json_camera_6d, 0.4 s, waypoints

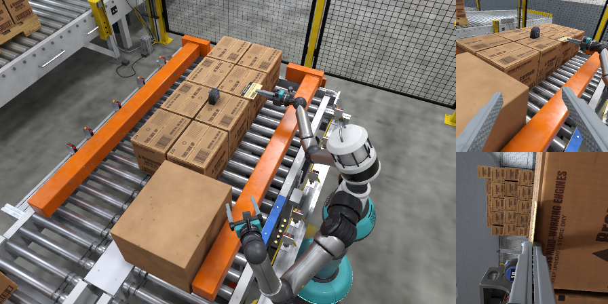R 157 -316 1814, -91 -31 28, 1 66 76, 0. L 44 182 1219, -17 -51 84, 96 -29 1, 80. Camera 2165, 0 -65 -76
{"right": {"position": [0.157, -0.316, 1.814], "rotation": [0.422, -0.688, 0.590, 0.011, 0.655, 0.755], "gripper": 0.000}, "left": {"position": [0.044, 0.182, 1.219], "rotation": [-0.241, -0.806, -0.541, 0.956, -0.293, 0.010], "gripper": 0.080}}

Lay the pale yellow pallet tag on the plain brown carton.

{"right": {"position": [0.159, -0.340, 1.767], "rotation": [0.417, -0.688, 0.594, 0.012, 0.658, 0.753], "gripper": 0.000}, "left": {"position": [0.041, 0.185, 1.219], "rotation": [-0.243, -0.805, -0.541, 0.955, -0.297, 0.012], "gripper": 0.080}}
